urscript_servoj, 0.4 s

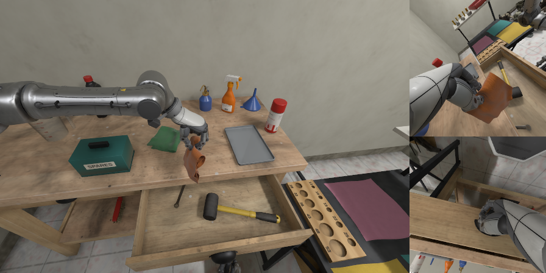R joints -5 29 -94 109 -70 -99 -59, 256 -138 73, 91 -36 20, 27 17 -95, 0, tips 27 90 107, 25 100 116, 5 91 120, -14 85 114. L joints 87 47 -77 118 94 -51 -3, 536 -28 328, 1 6 -100, 1 100 6, 2, tips 17 -43 133, 25 -61 135, 7 -61 134, -11 -47 60. Torso joints 750. Base. Head -8 42. Camera 140 -11 734, 73 -10 -67, -14 -99 0
servoj([-0.0814, 0.5146, -1.6430, 1.9065, -1.2183, -1.7333, -1.0225]) # right
rq_move(255) # right
set_thumb([0.027, 0.090, 0.107]) # right
set_index([0.025, 0.100, 0.116]) # right
set_middle([0.005, 0.091, 0.120]) # right
set_ring([-0.014, 0.085, 0.114]) # right
servoj([1.5131, 0.8169, -1.3401, 2.0604, 1.6441, -0.8919, -0.0467]) # left
rq_move(249) # left
set_thumb([0.017, -0.043, 0.133]) # left
set_index([0.025, -0.061, 0.135]) # left
set_middle([0.007, -0.061, 0.134]) # left
set_ring([-0.011, -0.047, 0.060]) # left
set_torso([0.750])
set_base([0.000, 0.000, 0.0000])
set_head([-0.1382, 0.7336])

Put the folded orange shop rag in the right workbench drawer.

servoj([-0.0853, 0.5306, -1.6601, 1.9284, -1.2170, -1.7197, -1.0260]) # right
set_index([0.024, 0.092, 0.115]) # right
set_middle([0.006, 0.089, 0.120]) # right
set_ring([-0.013, 0.073, 0.108]) # right
servoj([1.4705, 0.9248, -1.3434, 2.2842, 1.5480, -0.8659, 0.0832]) # left
rq_move(255) # left
set_thumb([0.018, -0.055, 0.128]) # left
set_index([0.024, -0.054, 0.133]) # left
set_middle([0.007, -0.055, 0.131]) # left
set_ring([-0.011, -0.046, 0.060]) # left
set_base([0.000, 0.000, 0.0002])
